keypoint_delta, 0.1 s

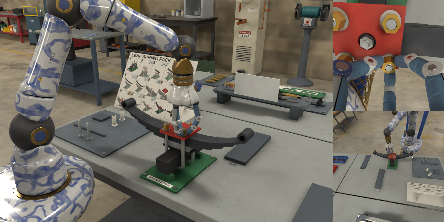R 44 412 863, 0 100 -1, 42 -1 -91, 17, tips 0 -17 145, 15 10 147, -12 10 147. Base. Camera 1441, -1 38 93, 100 2 0

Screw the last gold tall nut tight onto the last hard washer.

R499499501498500504502500497t500497500i501500499m498500499 B500500500
